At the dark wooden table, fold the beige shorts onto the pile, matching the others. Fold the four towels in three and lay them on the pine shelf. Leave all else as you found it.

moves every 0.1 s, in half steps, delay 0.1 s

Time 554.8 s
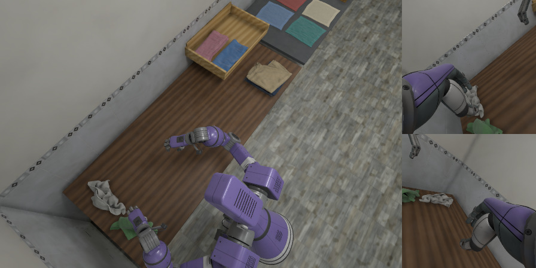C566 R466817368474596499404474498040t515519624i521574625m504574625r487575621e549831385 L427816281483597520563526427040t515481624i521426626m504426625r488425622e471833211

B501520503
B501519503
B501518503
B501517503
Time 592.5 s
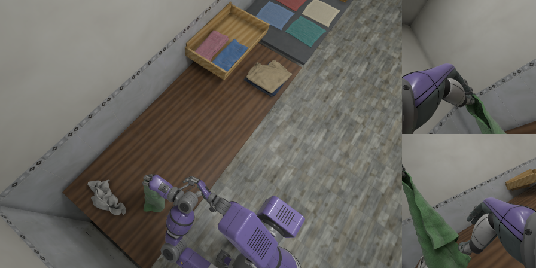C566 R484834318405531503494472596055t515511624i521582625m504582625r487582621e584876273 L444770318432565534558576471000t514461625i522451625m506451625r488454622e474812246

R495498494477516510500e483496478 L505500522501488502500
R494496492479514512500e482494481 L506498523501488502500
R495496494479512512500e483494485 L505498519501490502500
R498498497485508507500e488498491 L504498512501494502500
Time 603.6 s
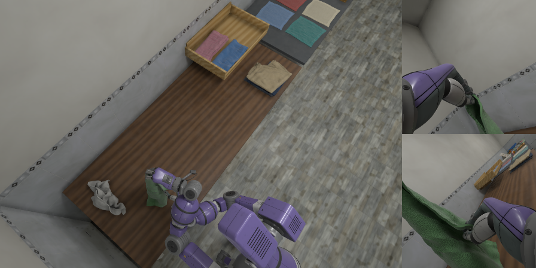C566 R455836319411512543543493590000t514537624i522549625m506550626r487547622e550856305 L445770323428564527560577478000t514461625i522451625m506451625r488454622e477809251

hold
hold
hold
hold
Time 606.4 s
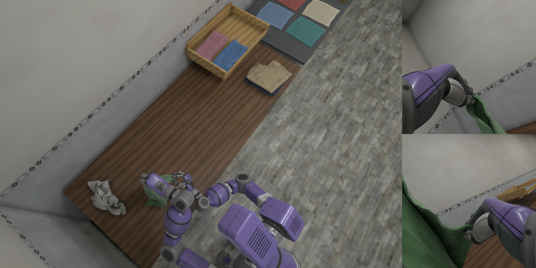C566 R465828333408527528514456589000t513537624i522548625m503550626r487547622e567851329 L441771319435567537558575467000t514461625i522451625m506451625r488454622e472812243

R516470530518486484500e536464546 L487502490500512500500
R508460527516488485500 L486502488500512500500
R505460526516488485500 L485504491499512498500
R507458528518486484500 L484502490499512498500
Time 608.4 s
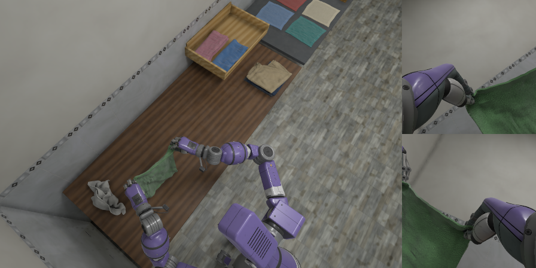C566 R467784361426565517443426535000t513538624i522548625m503550626r487547622e587800356 L426774312460570559540571442000t513461625i522451625m506450626r488454622e464816224

R485454520518486484500 L486500498500510500500
R488454520517488486500 L488500497499510498500
R494472512511494491500 L492500499
hold
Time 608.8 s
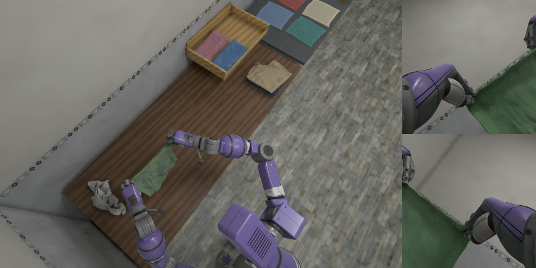C566 R464774364432571519432429520000t513538624i522548625m503550626r487547622e583787354 L424774312465571562536571439000t514461625i522451625m506450626r488454622e464815222

hold
R502502503500500500500
hold
hold
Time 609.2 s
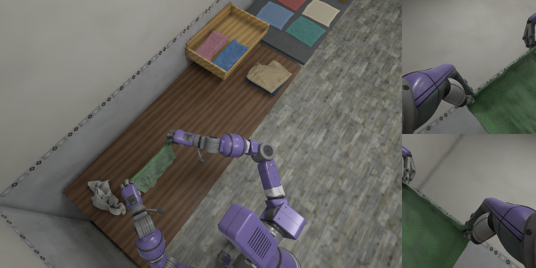C566 R464774365432571519432429519000t513538624i522548625m503550626r487547622e583787354 L424774312465571562536571439000t514461625i522451625m506450626r488454622e464815222

L499500498498500501500
hold
hold
hold
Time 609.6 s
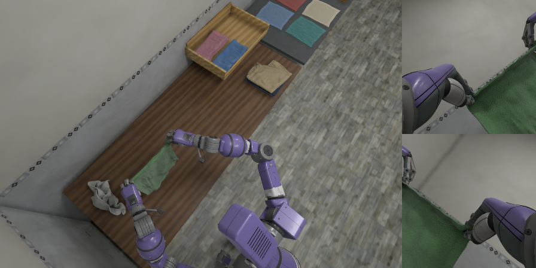C566 R464774365432571519432429519000t513538624i522548625m503550626r487547622e583787354 L424774312465571561535571439000t514461625i522451625m506450626r488454622e464814222

hold
hold
hold
hold
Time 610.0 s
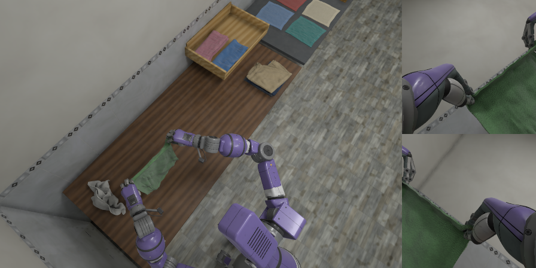C566 R464774365432571519432429519000t513538624i522548625m503550626r487547622e583787354 L424774312465571561535571439000t514461625i522451625m506450626r488454622e464814222

hold
hold
hold
hold
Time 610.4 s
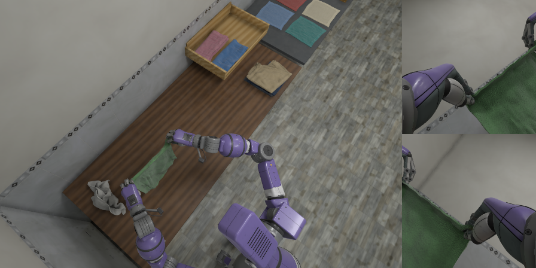C566 R464774365432571519432429519000t513538624i522548625m503550626r487547622e583787354 L424774312465571561535571439000t514461625i522451625m506450626r488454622e464814222

hold
hold
hold
hold
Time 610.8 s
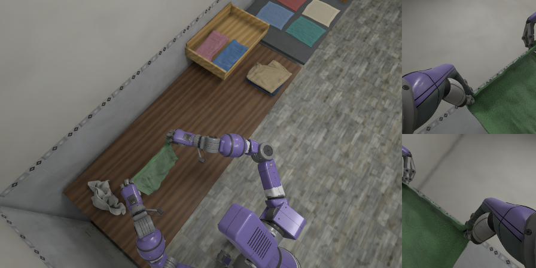C566 R464774365432571519432429519000t513538624i522548625m503550626r487547622e583787354 L424774312465571561535571439000t514461625i522451625m506450626r488454622e464814222

hold
hold
hold
hold
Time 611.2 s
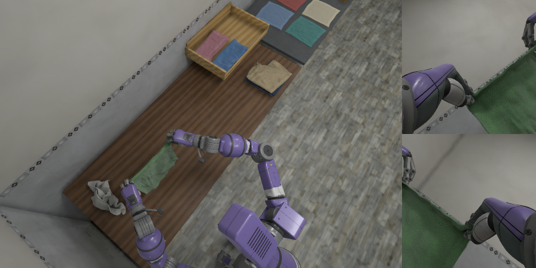C566 R464774365432571519432429519000t513538624i522548625m503550626r487547622e583787354 L424774312465571561535571439000t514461625i522451625m506450626r488454622e464814222

hold
hold
hold
hold
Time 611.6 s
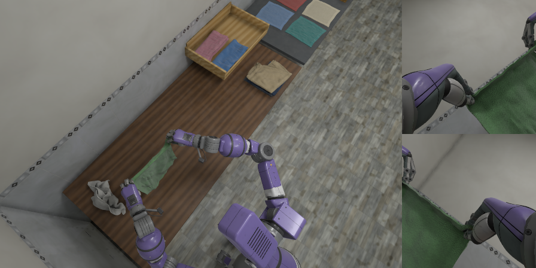C566 R464774365432571519432429519000t513538624i522548625m503550626r487547622e583787354 L424774312465571561535571439000t514461625i522451625m506450626r488454622e464814222

hold
hold
hold
hold
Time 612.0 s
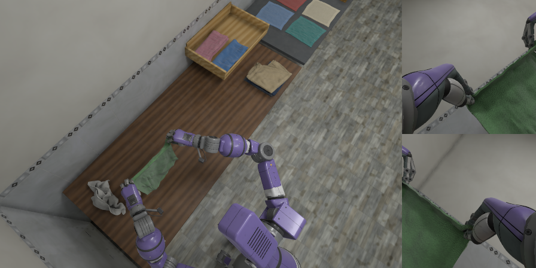C566 R464774365432571519432429519000t513538624i522548625m503550626r487547622e583787354 L424774312465571561535571439000t514461625i522451625m506450626r488454622e464814222

hold
hold
hold
hold
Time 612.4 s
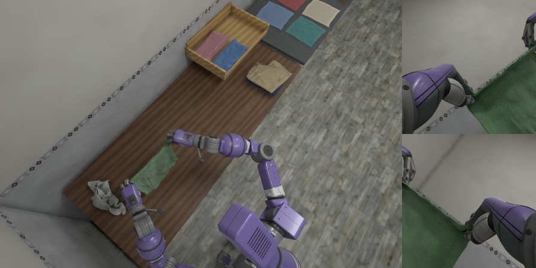C566 R464774365432571519432429519000t513538624i522548625m503550626r487547622e583787354 L424774312465571561535571439000t514461625i522451625m506450626r488454622e464814222

hold
hold
hold
hold
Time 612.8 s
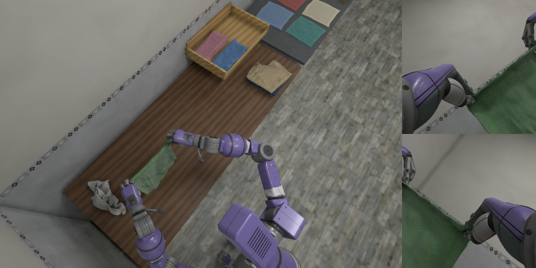C566 R464774365432571519432429519000t513538624i522548625m503550626r487547622e583787354 L424774312465571561535571439000t514461625i522451625m506450626r488454622e464814222

hold
R492504509501500502500 L489500506501498502500
R481504518501500504500 L480500513504498502500
R476506521501500504500 L475500517505500503500
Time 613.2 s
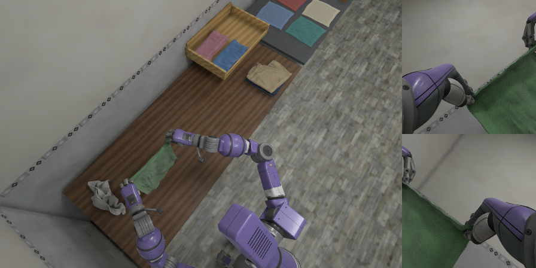C566 R463774366431570519433428519000t513538624i522548625m503550626r487547622e582787354 L422774313464570562535571439000t514461625i522451625m506450626r488454622e464814223

R478508520501502504500e485502497 L475498517505500503500
R479508519501502504500 L475498517505498503500
R479504519502500506500 L476498519504498505500
R476506519502500506500 L476498519504500505500
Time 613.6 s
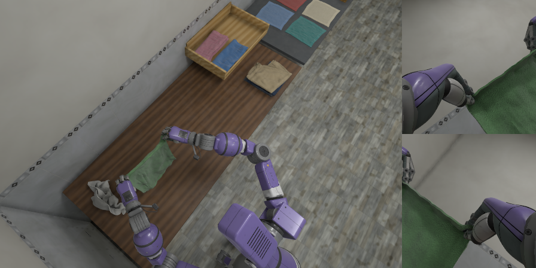C566 R458775370429567520436426519000t513538624i522548625m503550626r487547622e578788353 L417774318463567565534574442000t514461625i522451625m506450626r488454622e464814226

R475508520501500504500 L475500517505500503500
R476506519501500504500 L475500517505498503500
R478504517502500506500 L476498519505498503500
R478504520502500506500 L476498519505500503500
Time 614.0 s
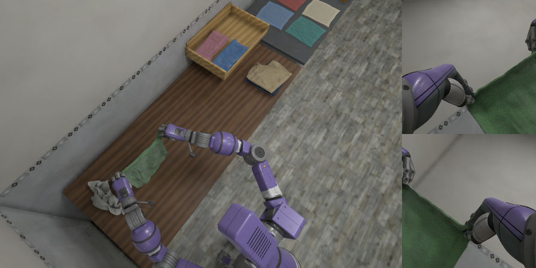C566 R452775374426564521439423518000t513538624i522548625m503550626r487547622e573789352 L412774322461564567532577445000t514461625i522451625m506450626r488454622e465812229

R478508517501500504500 L480502516
R492520506 L494516505
R508532494 L509528493
R517534489500500497500 L516534488497500500500
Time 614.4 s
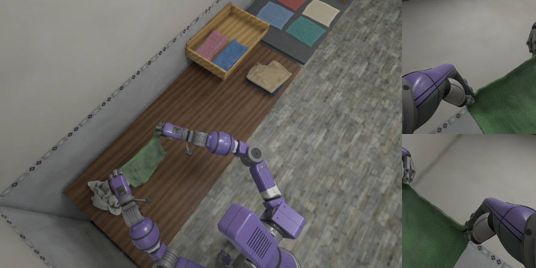C566 R450779376424562521440421517000t513538624i522548625m503550626r487547622e571792351 L410777324461562568531578446000t514461625i522451625m506450626r488454622e466814230

R517536486499500496500 L517536486
R516536488 L516536488499500498500
R516538488499500496500e523520507 L514538486498500497500
R522538485498500494500e529514508 L522536483495500497500
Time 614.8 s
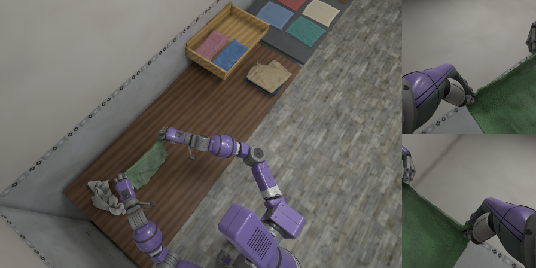C566 R453786373426564521439423518000t513538624i522548625m503550626r487547622e574796353 L413784321461563567532577445000t514461625i522451625m506450626r488454622e466819227

R527536479498500494500 L528538478492500496500
R530538476498500491500 L530538476492500496500
R528536478498500491500 L528536478492500496500
R528534478497500492500 L528538478492500496500
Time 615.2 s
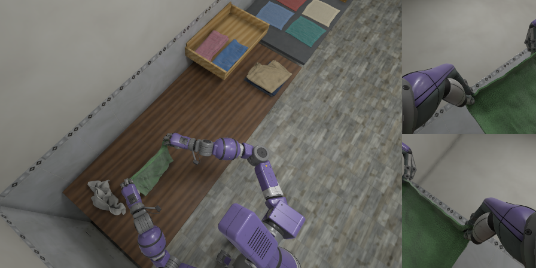C566 R459795369429568520435427519000t513538624i522548625m503550626r487547622e580800355 L419792317463568564534574441000t514461625i522451625m506450626r488454622e467826221

R528536478498500491500 L528536478492500496500e501522469
R528536478498498491500 L530536476493500495500
R528538478498498491500 L530538476493500495500
R530536476498500491500 L530536476492500496500
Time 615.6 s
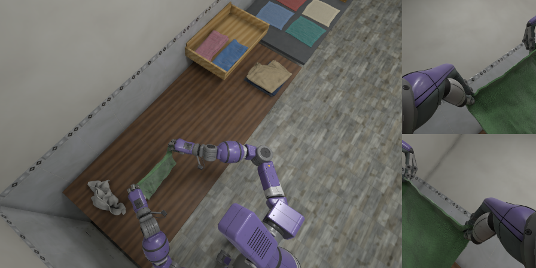C566 R465803364433572519431431520000t513538624i522548625m503550626r487547622e586804356 L426800311465572560536570438000t514461625i522451625m506450626r488454622e468832215

R527534479497500492500 L527534479492500496500
R516518488 L516520488
R506508495
hold
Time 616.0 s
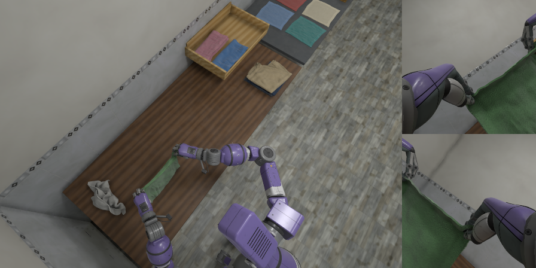C566 R470809360436575518428434521000t513538624i522548625m503550626r487547622e590806356 L430806308467575557538566435000t514461625i522451625m506450626r488454622e469836210

hold
hold
hold
hold
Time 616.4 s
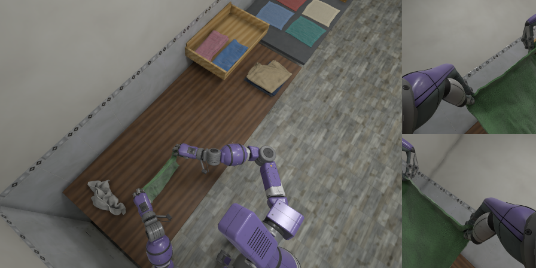C566 R470809360436575518428434521000t513538624i522548625m503550626r487547622e590806356 L430806308467575557538566435000t514461625i522451625m506450626r488454622e469836210

R511514491499500496500e511494501 L513516490496500498500
R524530481498500491500 L525532480492500496500
R530536476498500491500 L530536476492500496500
R530538476498500491500 L530536476493500495500
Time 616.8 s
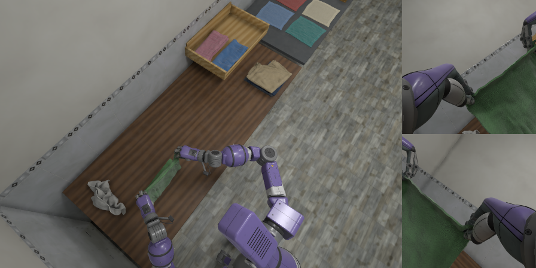C566 R474814357440578517425438522000t513538624i522548625m503550626r487547622e594807356 L435812304468578554539563433000t514461625i522451625m506450626r488454622e470839207

R530536479498498491500 L530538476493500495500
R528536478497498492500 L528536478492502496500
R528536478497500492500 L528536478492500496500
R528536478498500491500 L530536476492500496500
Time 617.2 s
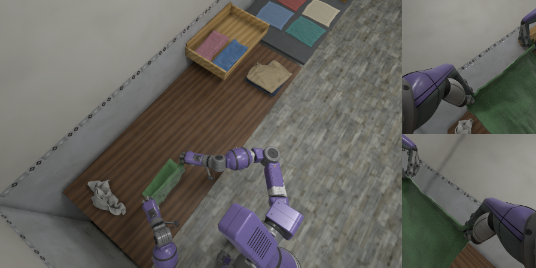C566 R480821352444581515422442523000t513538624i522548625m503550626r487547622e598808356 L440819300471581551541558430000t514461625i522451625m506450626r488454622e472842202

R528536478498500491500 L530536476492500496500
R530538476498500491500 L527536476492500496500
R528534478497500490500 L527536476491500495500
R528534478497500490500 L528534478491500495500
